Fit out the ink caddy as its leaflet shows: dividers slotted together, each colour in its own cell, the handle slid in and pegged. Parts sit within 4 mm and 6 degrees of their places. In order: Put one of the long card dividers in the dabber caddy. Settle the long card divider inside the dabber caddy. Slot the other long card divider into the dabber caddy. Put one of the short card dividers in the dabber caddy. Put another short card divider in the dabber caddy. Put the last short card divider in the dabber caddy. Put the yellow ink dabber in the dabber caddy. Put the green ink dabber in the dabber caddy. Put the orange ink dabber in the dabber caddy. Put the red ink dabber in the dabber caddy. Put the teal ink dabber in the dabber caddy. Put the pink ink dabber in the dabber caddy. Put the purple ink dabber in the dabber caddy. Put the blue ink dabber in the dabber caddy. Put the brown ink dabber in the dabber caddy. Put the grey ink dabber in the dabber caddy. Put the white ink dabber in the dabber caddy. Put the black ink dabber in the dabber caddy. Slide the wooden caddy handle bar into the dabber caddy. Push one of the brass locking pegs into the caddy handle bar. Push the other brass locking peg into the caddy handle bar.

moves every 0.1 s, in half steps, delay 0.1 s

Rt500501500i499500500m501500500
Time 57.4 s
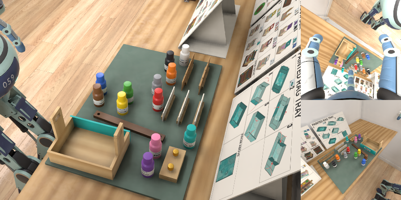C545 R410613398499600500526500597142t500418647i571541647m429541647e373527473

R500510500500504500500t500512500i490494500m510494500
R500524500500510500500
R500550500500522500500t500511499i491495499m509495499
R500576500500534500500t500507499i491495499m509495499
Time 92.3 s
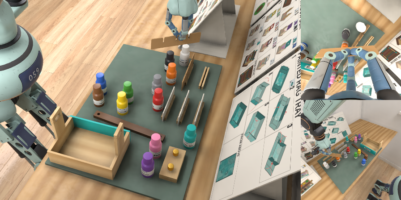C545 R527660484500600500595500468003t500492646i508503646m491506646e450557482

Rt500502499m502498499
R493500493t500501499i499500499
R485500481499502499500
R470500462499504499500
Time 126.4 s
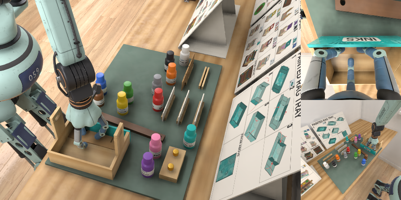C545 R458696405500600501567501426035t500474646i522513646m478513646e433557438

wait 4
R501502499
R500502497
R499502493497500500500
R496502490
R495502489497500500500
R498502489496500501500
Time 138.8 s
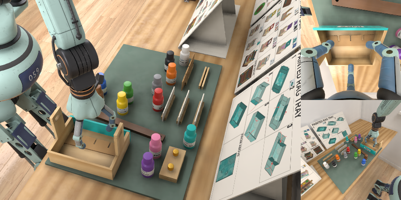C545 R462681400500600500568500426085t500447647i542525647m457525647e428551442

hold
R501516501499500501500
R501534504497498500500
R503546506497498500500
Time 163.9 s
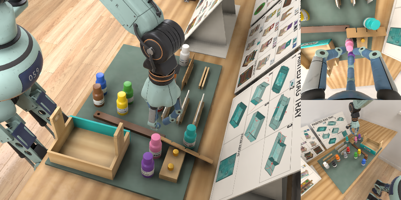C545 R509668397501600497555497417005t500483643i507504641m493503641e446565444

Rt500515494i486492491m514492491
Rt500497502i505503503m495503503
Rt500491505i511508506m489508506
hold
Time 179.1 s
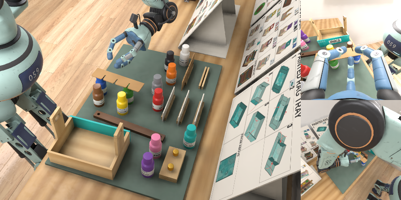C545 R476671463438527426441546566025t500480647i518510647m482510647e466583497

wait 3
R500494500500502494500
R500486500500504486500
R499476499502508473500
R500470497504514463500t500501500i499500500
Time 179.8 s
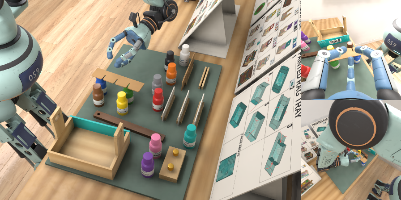C545 R476669463439531427446550567025t500480647i518510647m482510647e463577495

R500472494504518458500t500505498i495498498m505497498
R499480493506520456500t500503500i498499500m502499500
R499486490506522456500t500503499i496498499m504498499
R498492489506524459500t500499501i501501501m499501501
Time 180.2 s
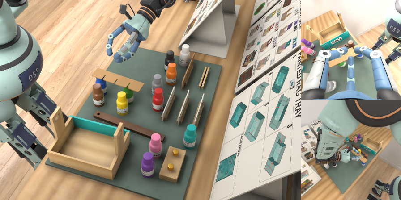C545 R476664462443553437473561575019t500483646i515509646m485509646e455564490

R499492487507526461500i500500501m500500501
R498492486508528462500
R498492486510528464500
R498494486508530465500
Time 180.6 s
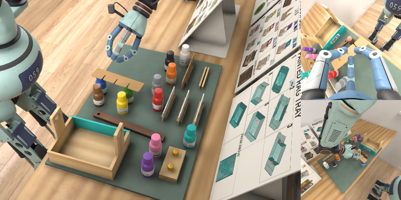C545 R475663459451571450507560580020t500482647i515509647m485509647e447554484

R498494486510532466500
R498494486511532468500
R498492486512534469500
R495492486514536471500
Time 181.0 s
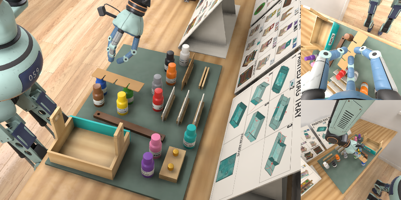C545 R475663457459584465536550579019t500482647i515509647m485509647e440548479

R496494484515538472500
R496494484515538475500
R498494486516538476500
R498494486518538478500
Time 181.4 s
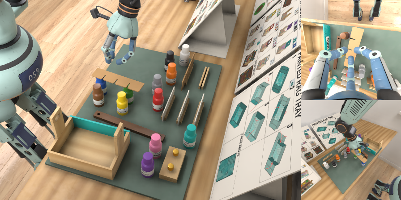C545 R474662454472595487569529566019t500482647i515509647m485509647e430541473

R496496484519538482500
R496498484520538484500
R496502484522538485500
R495504486523540487500
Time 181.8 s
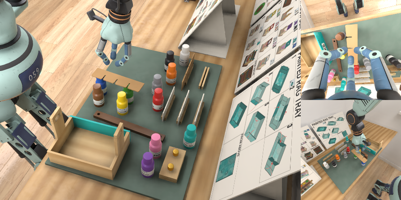C545 R474661452485599507588510546019t500482647i515509647m485509647e425539468

R496506487523540489500
R496506487522536491500
R497504491514522495500
R500500497506506497500
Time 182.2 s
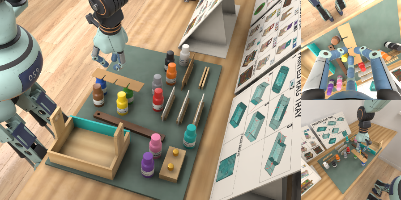C545 R474662450496597524597498522019t500482647i515509647m485509647e423539464

hold
R500500500
R499502499501502499500
R497504494511516498500
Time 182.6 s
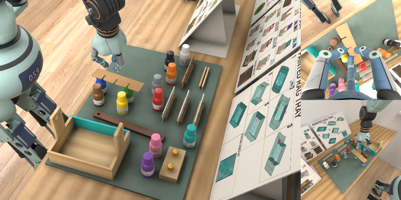C545 R474662450498596527598496519019t500482647i515509647m485509647e423539463

R495506489521530496500
R495508486528536498500
R495510486531538498500
R498510486530536500500
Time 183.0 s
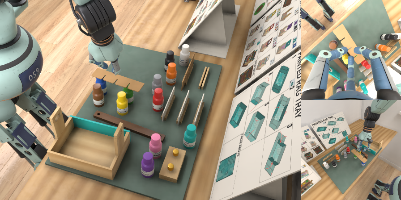C545 R473664448508590542600494496019t500482647i515509647m485509647e424542456

R496510487531534501500
R496508487534534504500
R496508487535532505500
R496510487535530505500
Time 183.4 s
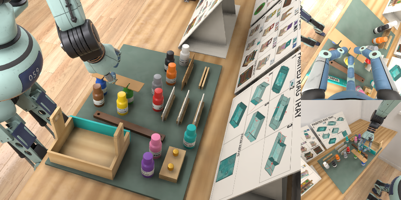C545 R473665445519578559595500469019t500482647i515509647m485509647e427547446

R496510487537530507500
R496510487538528508500
R496512487539526510500
R496512487541524511500
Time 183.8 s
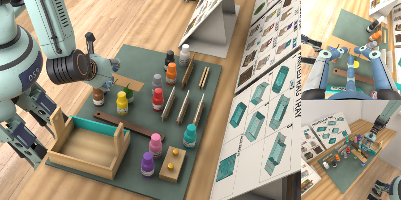C545 R472667443530561573586517451019t500482647i515509647m485509647e429556435

R496512490539522513500
R496522493535518511500
R499532496531514510500
R500534497524510508500
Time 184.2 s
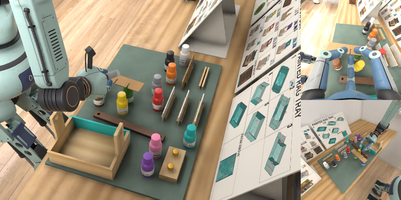C545 R472670441537542583575538447019t500482647i515509647m485509647e431568424

R500528500517508506500
R499516501508504503500
hold
hold
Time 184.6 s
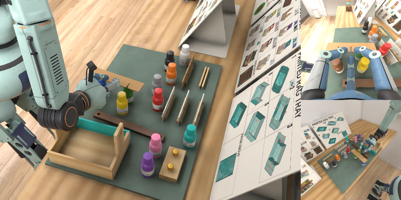C545 R472675441539535585571547448019t500482647i515509647m485509647e433574420

hold
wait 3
R503506506
R507514513499502501500
R509518516
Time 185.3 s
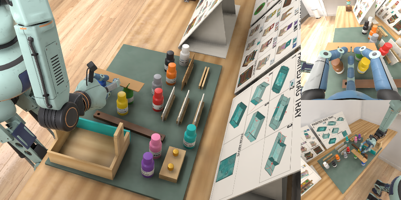C545 R472676443540535585571547447019t500482647i515509647m485509647e433574421

R508518517496502501500
R508514517
R508508514
R508506514
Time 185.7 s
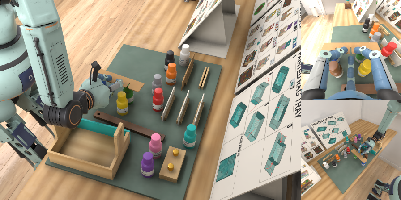C545 R474679446540537584570546446019t500482647i515509647m485509647e435575422

R507504513
R504504507
hold
R500500500
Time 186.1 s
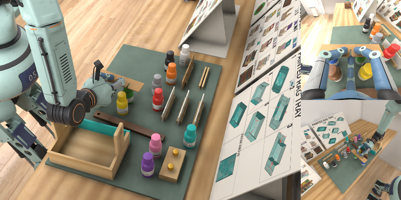C545 R475680448540537584570546446019t500482647i515508647m485509647e437576423

Rt500506500i495497500m505497500
hold
Rt500506500i494497500m505497500
Rt500503499i495498498m503498499
Rt500507497i491496495m507496496
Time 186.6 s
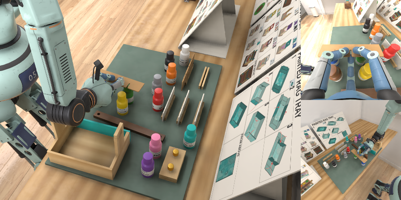C545 R475680448540537584570546446011t500486648i513506648m489506647e436575423

Rt500508496i490495494m508495495
Ri491496496
hold
Rm507496497
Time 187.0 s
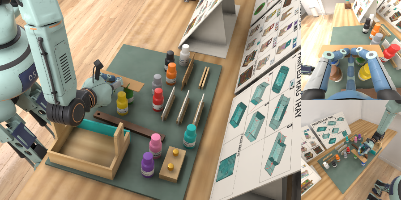C545 R475679448540537584570546446005t500488646i508501645m491506646e436575423

hold
hold
R500496500
R500488500
R501484499t500504498i496501498m505496497
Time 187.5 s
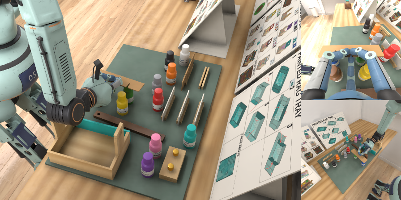C545 R475678448540537584570546446002t500490646i507501645m492506646e436574423

R500484500t500503499i497501499m504497498
R500482500
R500478500
R500466500499500501500
